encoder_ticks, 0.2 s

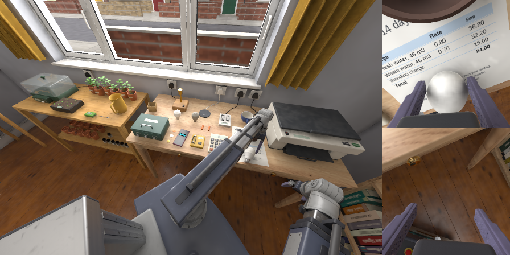R joints -15 2 17 0 -70 0, 534 -41 800, 33 9 -94, 26 -97 0, 80. L joints 12 70 98 9 -106 17, 549 238 798, -24 -21 -95, 47 -88 8, 57. Torso joints 535. Camera 2 68 1484, 35 57 -74, 85 -53 0
1877,2,17,2046,1251,2049,80,2185,70,98,2154,842,2239,57,535

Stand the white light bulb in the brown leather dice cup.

1877,2,17,2046,1251,2049,80,2185,70,98,2154,842,2240,48,535
